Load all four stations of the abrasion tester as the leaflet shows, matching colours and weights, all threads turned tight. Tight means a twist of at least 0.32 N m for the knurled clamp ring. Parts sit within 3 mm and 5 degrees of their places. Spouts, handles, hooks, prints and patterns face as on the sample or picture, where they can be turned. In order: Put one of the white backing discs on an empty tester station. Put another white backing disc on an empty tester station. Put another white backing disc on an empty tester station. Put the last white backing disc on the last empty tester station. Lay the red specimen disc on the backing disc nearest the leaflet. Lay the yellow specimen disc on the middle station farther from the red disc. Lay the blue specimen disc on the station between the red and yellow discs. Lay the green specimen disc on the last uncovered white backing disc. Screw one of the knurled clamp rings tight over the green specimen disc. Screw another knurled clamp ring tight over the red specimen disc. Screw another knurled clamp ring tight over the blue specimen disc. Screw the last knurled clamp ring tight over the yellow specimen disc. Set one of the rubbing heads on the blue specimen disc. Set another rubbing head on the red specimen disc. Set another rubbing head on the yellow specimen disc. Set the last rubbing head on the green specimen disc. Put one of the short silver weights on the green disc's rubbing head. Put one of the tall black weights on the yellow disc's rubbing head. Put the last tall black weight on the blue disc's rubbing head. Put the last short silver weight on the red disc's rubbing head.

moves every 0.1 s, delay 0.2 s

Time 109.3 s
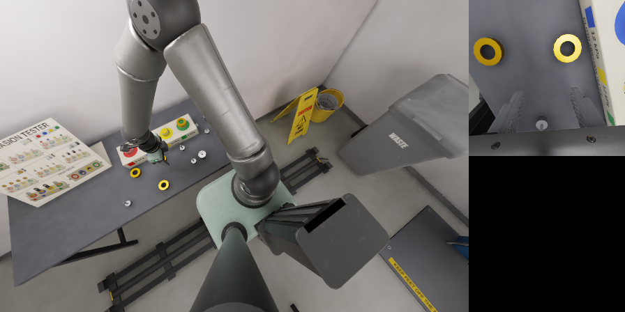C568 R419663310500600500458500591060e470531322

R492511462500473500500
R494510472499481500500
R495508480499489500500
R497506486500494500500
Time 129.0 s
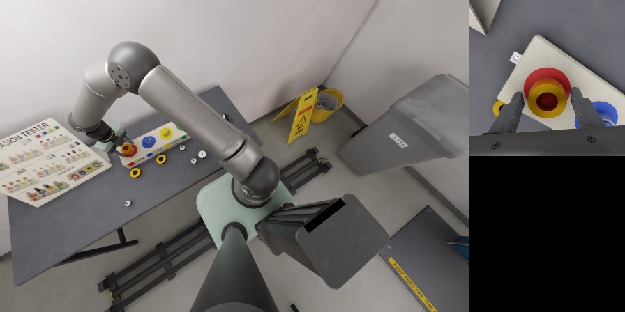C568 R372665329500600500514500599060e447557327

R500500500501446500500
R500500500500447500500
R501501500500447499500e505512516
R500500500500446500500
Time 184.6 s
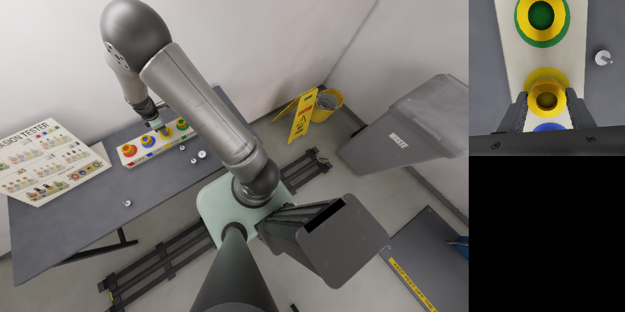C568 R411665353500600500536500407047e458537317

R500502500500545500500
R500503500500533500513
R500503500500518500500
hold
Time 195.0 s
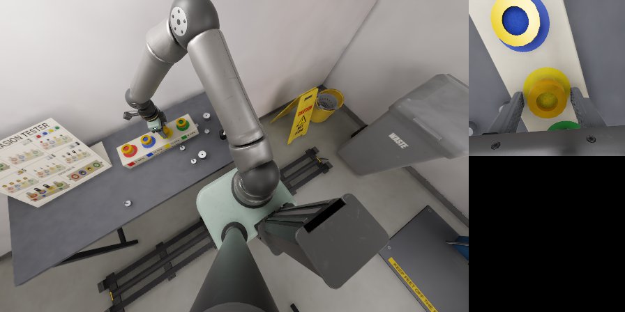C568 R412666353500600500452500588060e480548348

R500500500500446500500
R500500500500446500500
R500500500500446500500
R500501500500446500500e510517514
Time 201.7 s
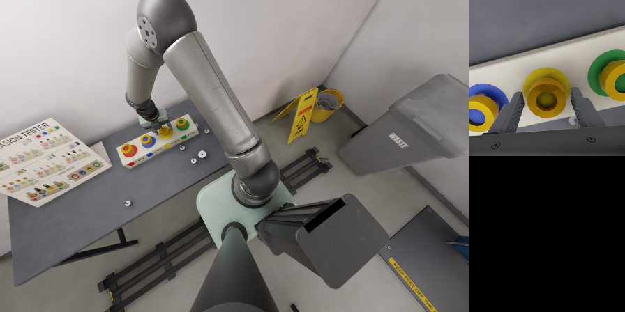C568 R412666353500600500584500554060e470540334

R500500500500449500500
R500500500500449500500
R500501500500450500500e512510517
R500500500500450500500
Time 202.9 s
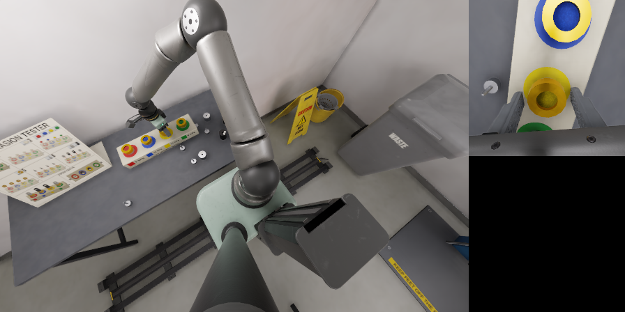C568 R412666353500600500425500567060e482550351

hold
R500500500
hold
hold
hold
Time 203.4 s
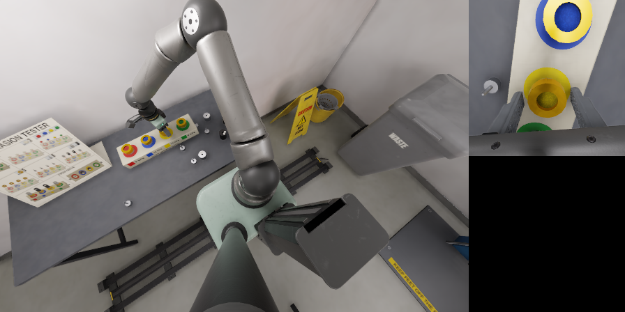C568 R412666353500600500425500566060e482550351

hold
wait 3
R500500500500512500500
R500500500500525500500
R500500500500537500500
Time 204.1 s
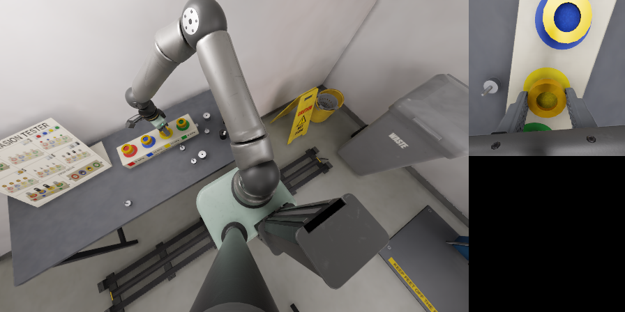C568 R411666353500600500430500572047e481549350

R500500500500545500500
R500500500500548500500
R500500500500549500500e490492486
R500500500500550500500
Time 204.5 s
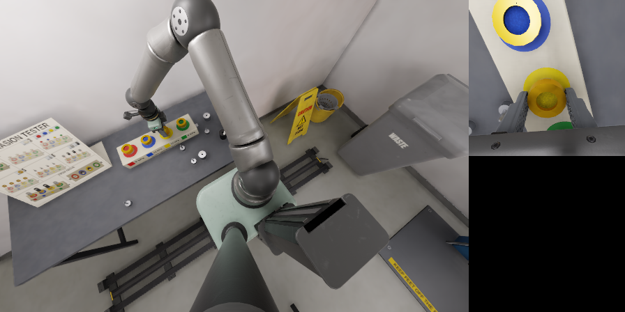C568 R411666353499600500487500599047e477545344

R500500500500550499500
R500500500500549499500
R500500500500549500500
R500500500500550500500
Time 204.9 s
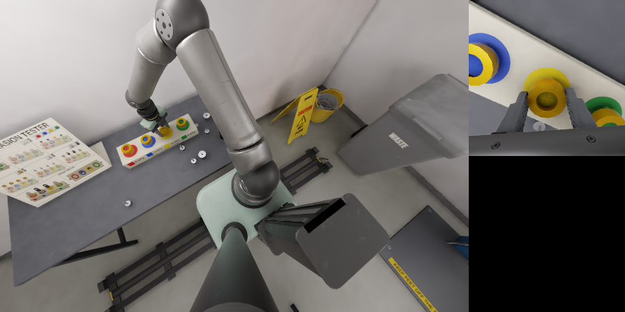C568 R412666353500600500559500581047e472541338

R500500500500549500500e490495486
R500500500500549500500
R500500500500550500500
R500500500500549500500
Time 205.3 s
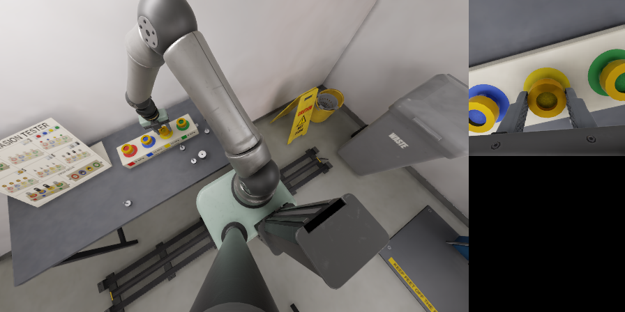C568 R412666353500600500598500517047e467539331

R500500500500549499500
R500500500500549499500e490498486
R500500500500548499500
R500500500500540500500
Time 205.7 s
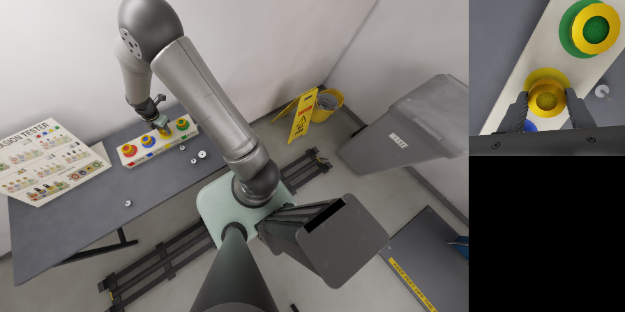C568 R412666353500600500583500445047e463538324

R500500500500531500500
R500499500500526500500
R500499500500523500500
R500499500500516500500
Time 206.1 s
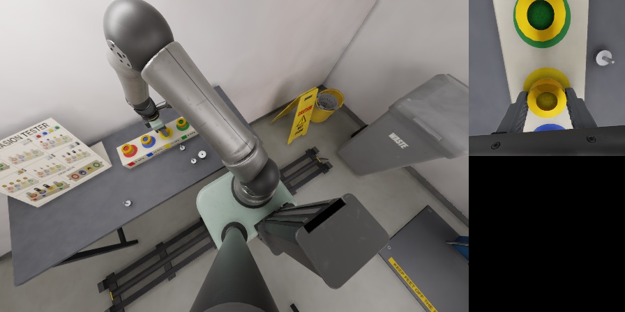C568 R412666353500600500546500411047e459538319

R500499500500510499500
R500499500500508500500
R500499500500508500500
R500499500500509500500
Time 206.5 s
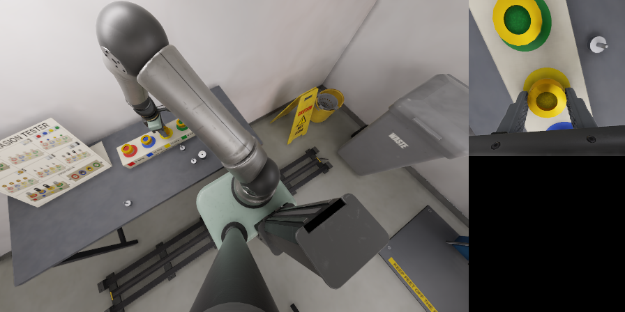C568 R412666353500600500530500404047e458538318

R500499500500510500500
R500499500500515500500
R500499500500520500500
R500499500500518500500
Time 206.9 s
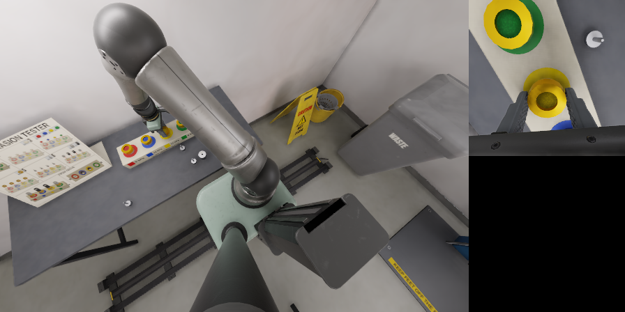C568 R412666353500600500519500402047e458538317

R500500500500493500500
hold
hold
hold
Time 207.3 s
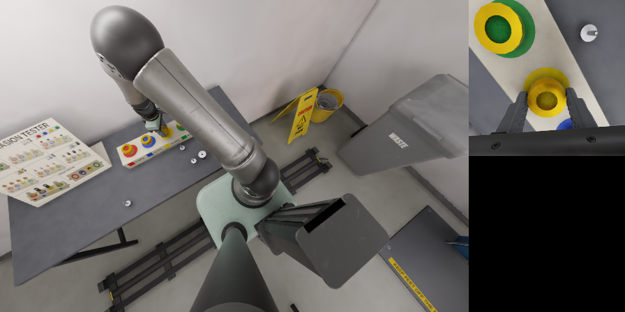C568 R411666353500600500513500401047e457538316

hold
R500500500500498500513
hold
hold
hold
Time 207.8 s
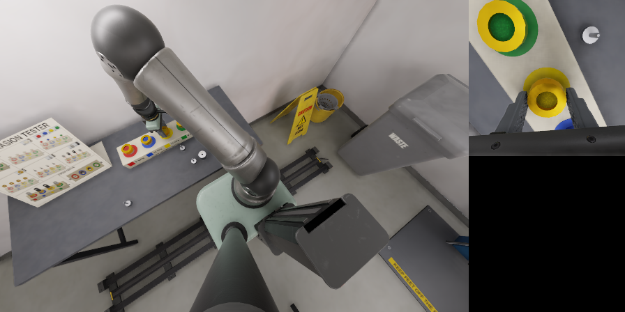C568 R412666353500600500514500401060e457538316

R501495500500499500500
R501485499500496500500
R504478497500487500480
R509479493500471500500
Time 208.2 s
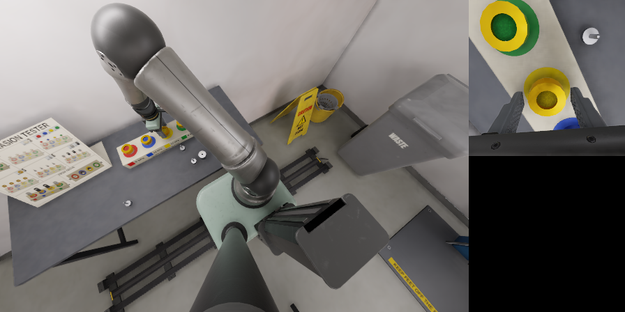C568 R412664353500600500516500401060e457537316

R514486489500459500500
R517493486500455500500
R518500485500453500500
R519505485500453500500
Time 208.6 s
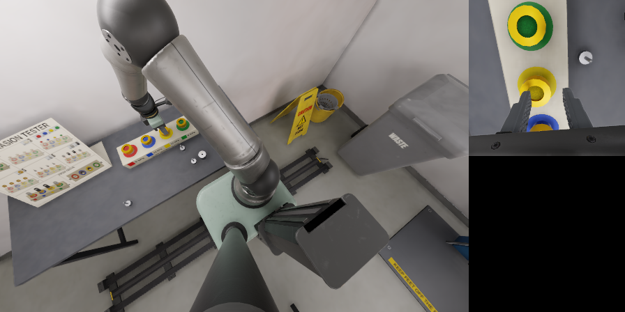C568 R417656348500600500567500425040e467530315

R519509485500453500500e515497511
R518512485500453500500e512499513
R516513487500455500500e508502512
R513514489500459499500
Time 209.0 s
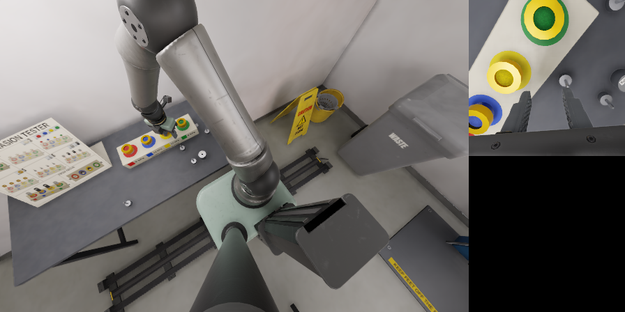C568 R425660341499600500599501489040e474528319

R510513492500465499500
R507511495499474500500
R505510497499482500500
R503509497500488500500
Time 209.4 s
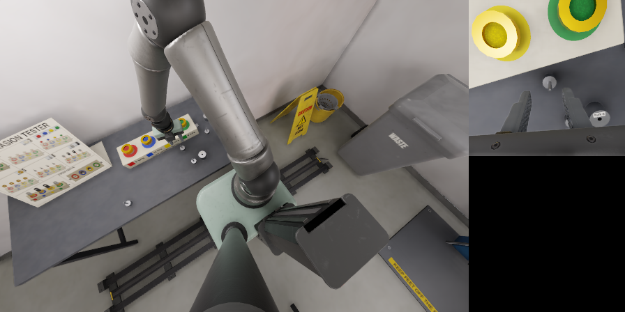C568 R430665338500600500591500541040e475529324

R501508498500493500500
R501506499500497500500
R500504500500499500500
R500502500
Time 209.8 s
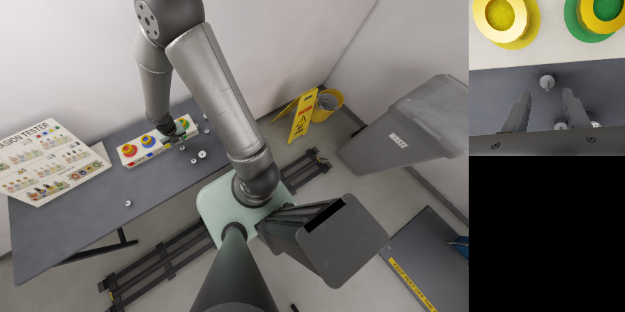C568 R431669337500600500585500552040e474531325

hold
hold
hold
R500510500
R500520501
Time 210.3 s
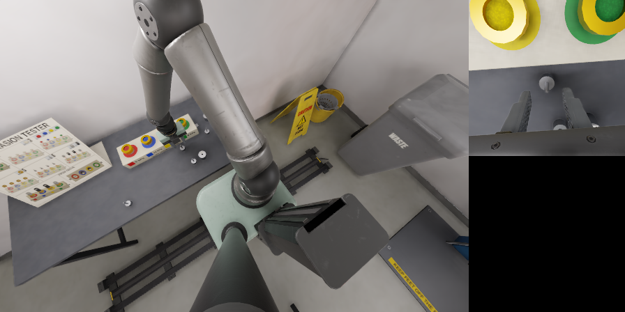C568 R431670337500600500585500553040e473532326

R499523501
R500520500
R500515500
R500510500
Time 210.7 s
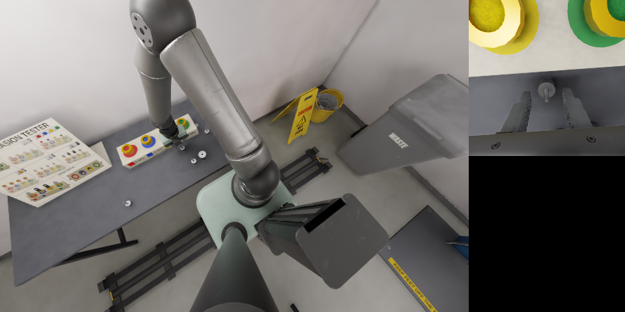C568 R431678337500600499585500553040e467537328

R501507500
R500505500
hold
hold
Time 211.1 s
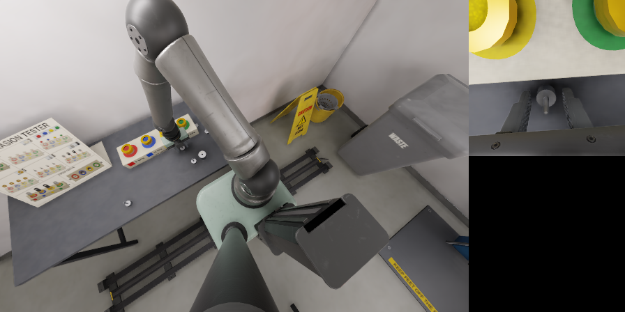C568 R431682337500600500585500553040e465540329

R500500500501500500479
hold
hold
hold
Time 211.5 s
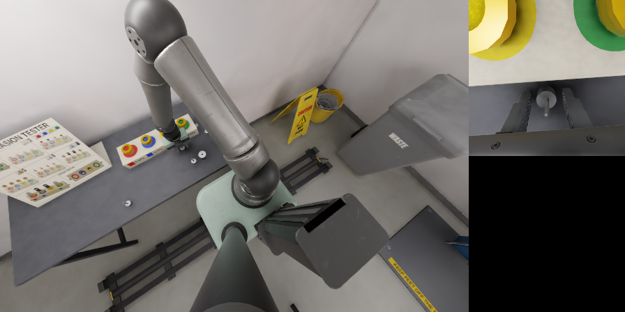C568 R431682337500600500585500553024e464540328

R500498500
R500489500500500500494
R499478500
R491468500
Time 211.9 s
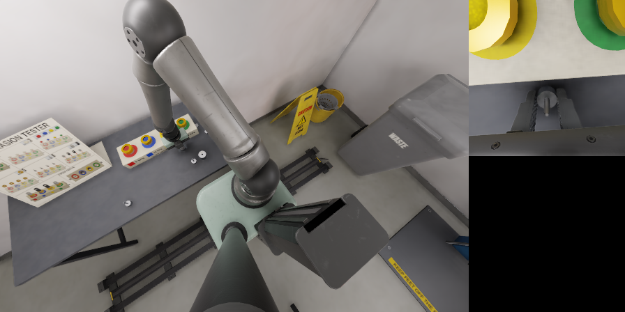C568 R431680337500600500585500553024e465538327

R481462501e521484495
R470463503e513490497
R461469504
R455477503
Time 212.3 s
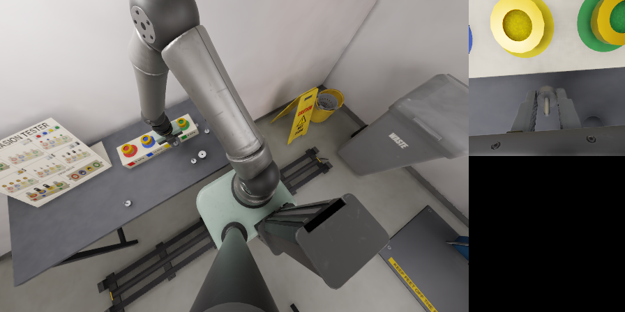C568 R425667338500600501585500553024e472532325

R454484503
R457489504
R462494503
R470498503
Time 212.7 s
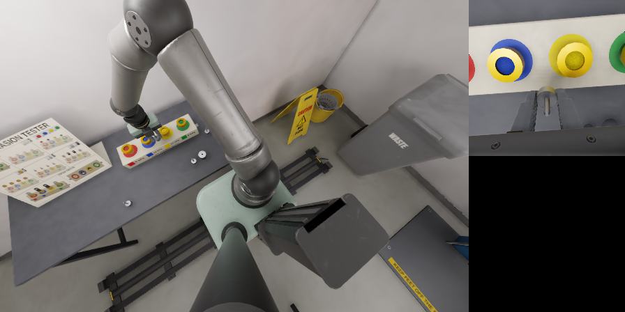C568 R406658339500600500585500553024e469534325

R479500502
R486502501
R491502501
R495503501
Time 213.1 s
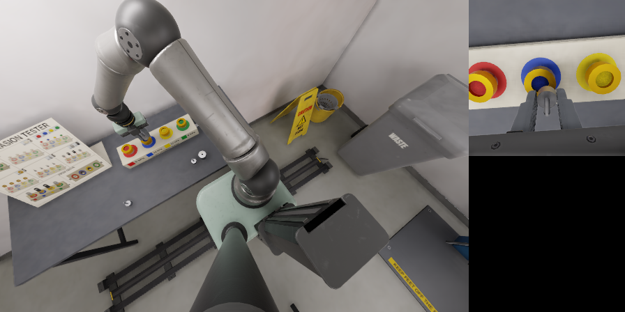C568 R393657340500600500585500553024e461540325

R497503501
hold
hold
hold
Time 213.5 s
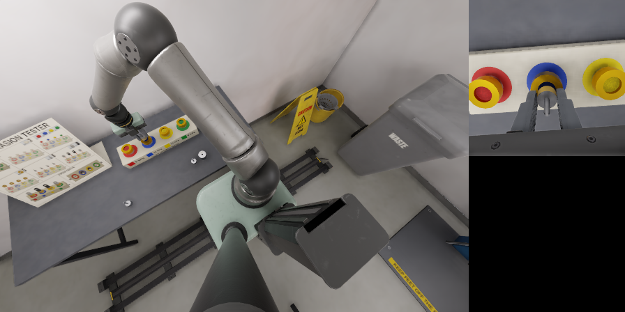C568 R392658341500600500585500553024e460542326

R500504500500501500500
R499508501
R499508501
R500507500
R500505500
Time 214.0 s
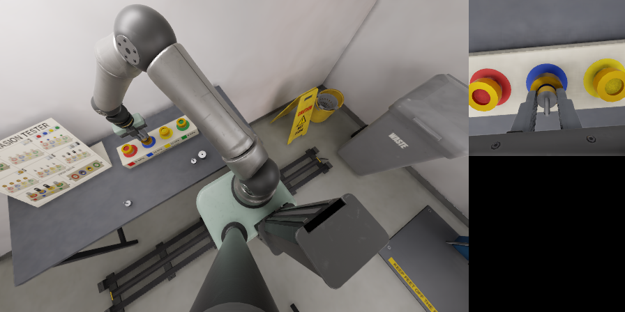C568 R391661341500600500585500552024e459543326

R500504500
R500503500
hold
hold
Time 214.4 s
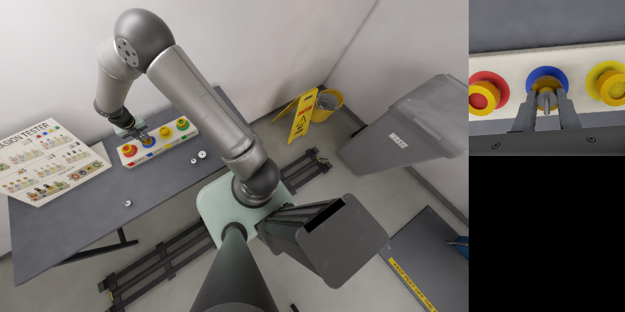C568 R391662341500600500585500552024e458544326

R500500500
hold
hold
hold
R500500500500500500516
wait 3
R500497500
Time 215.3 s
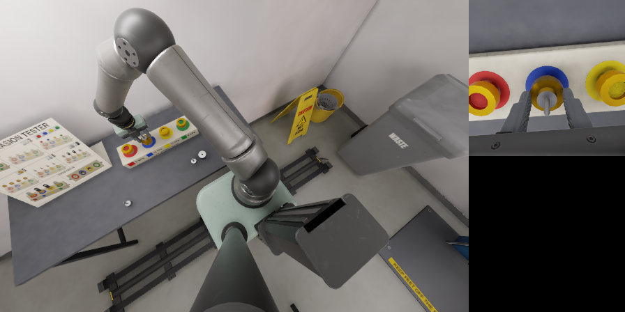C568 R391662341500600500585500552040e458544326

R500488500
R500477500
R500467499
R499466492
R496476478
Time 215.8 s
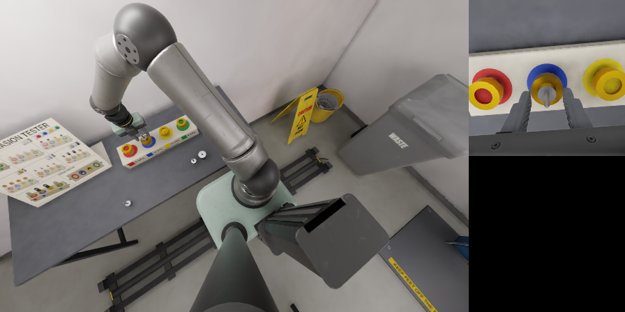C568 R391655341500600501585500552040e462539324

R493488464
R491498455
R491504452499500500500
R491508451
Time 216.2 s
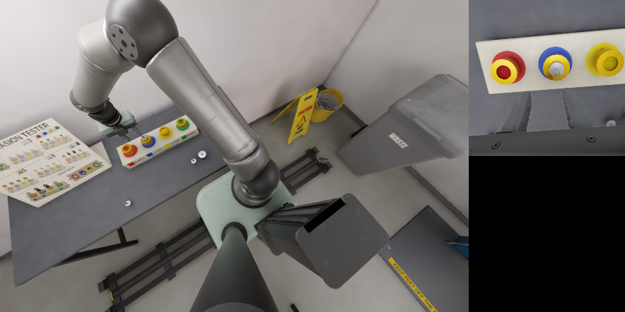C568 R389646330500600501585500552040e462534317

R491511452
R491513452
R491514452
R491516453e482509482
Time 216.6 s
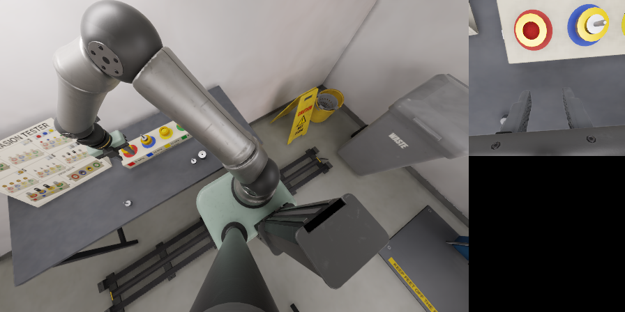C568 R385650308500600500585500552040e455535308

R491517453e482511482
R491518454e481513480
R492519456
R493519463
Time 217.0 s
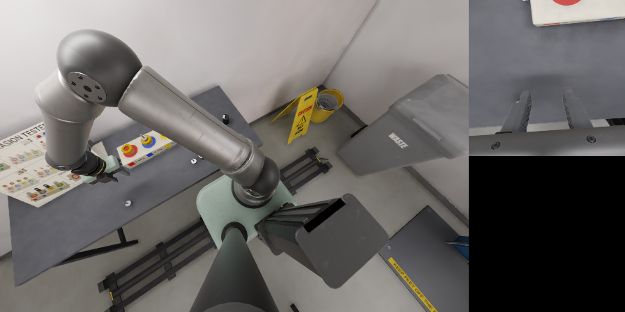C568 R381657287500600500585500552040e447540299

R494517470
R496514479
R497512486
R498509491
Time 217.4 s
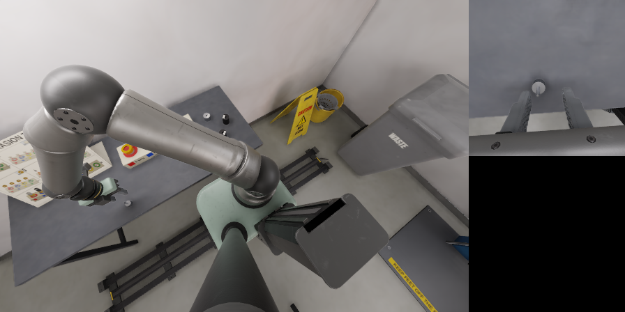C568 R378665272500600500585500552040e441546292

R499507495
R500506498
R500504499
hold
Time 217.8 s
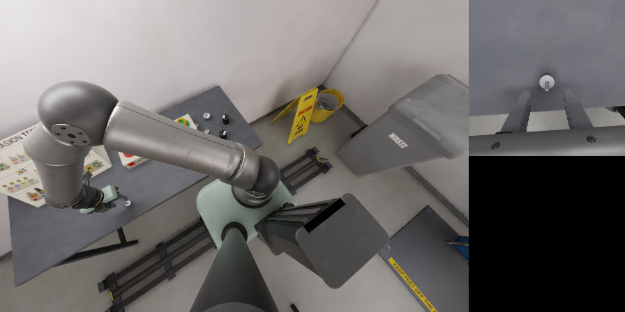C568 R377669268500600500585500552040e439548290

hold
R500511500
R500521500
R500523500
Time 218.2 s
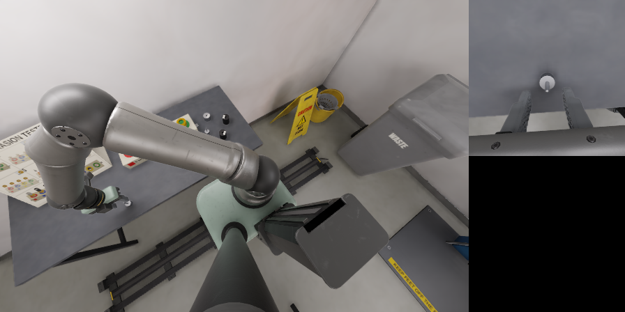C568 R377670268500600500585500552040e439548290

R500519501
R500515501
R500511500
R500508499
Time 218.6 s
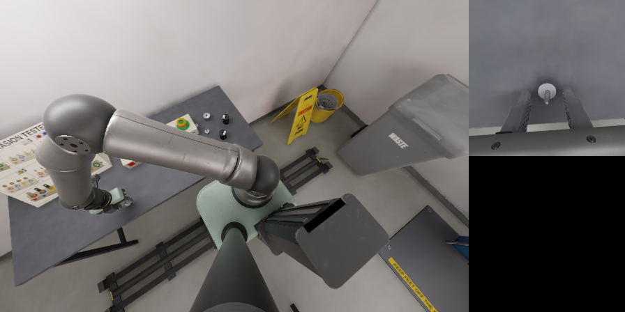C568 R377679268500600500585500552040e435553289

R500505499
R500502500
hold
R500500500500500500479
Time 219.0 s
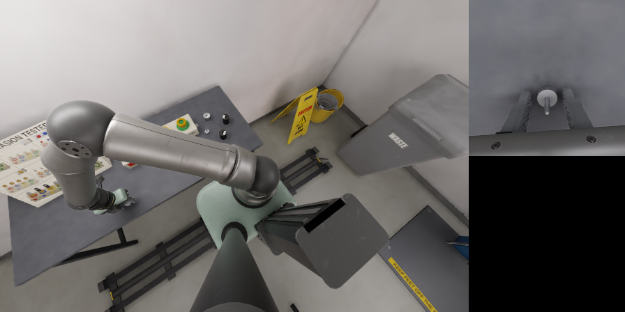C568 R377683268500600500585500552040e433556289

R500500500
hold
hold
R500499501
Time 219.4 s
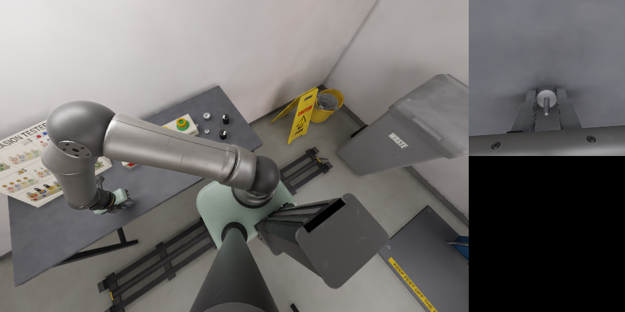C568 R377683268500600500585500552024e433556289

R500491505500500500494
R499481512
R497474525
R496472537
R496474545e514489529
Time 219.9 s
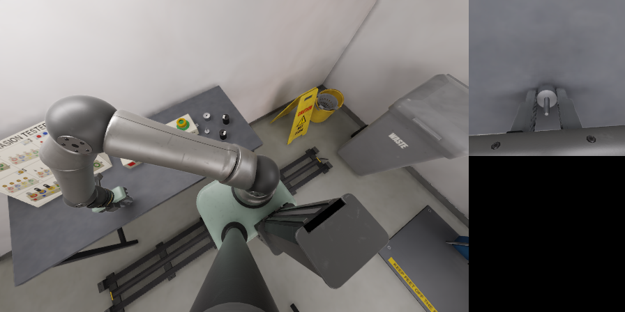C568 R377679271500600500585500552024e435553290

R495476547e513492529
R495478548e512494526
R495479548e512495524
R495482549e511498523
